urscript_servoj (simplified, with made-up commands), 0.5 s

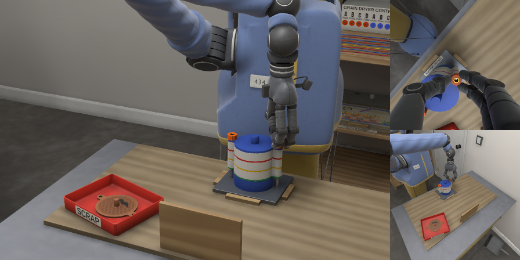R joints 129 20 -100 119 -74 33 164, 570 34 170, 0 0 -100, 90 44 1, 13, tips 0 -19 176, 15 18 178, -15 17 177. Torso joints 449. Base. Camera 2094 104 874, -90 -17 -41, -18 98 -1
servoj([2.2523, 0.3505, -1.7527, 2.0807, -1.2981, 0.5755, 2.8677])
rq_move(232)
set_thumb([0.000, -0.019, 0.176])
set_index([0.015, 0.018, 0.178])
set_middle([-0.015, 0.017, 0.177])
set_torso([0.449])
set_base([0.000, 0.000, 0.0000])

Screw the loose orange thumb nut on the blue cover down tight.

servoj([2.3131, 0.3400, -1.8190, 2.0853, -1.2251, 0.5964, 2.7792])
rq_move(224)
set_thumb([0.000, -0.022, 0.176])
set_index([0.015, 0.021, 0.179])
set_middle([-0.015, 0.020, 0.178])
set_base([0.000, 0.000, -0.0001])
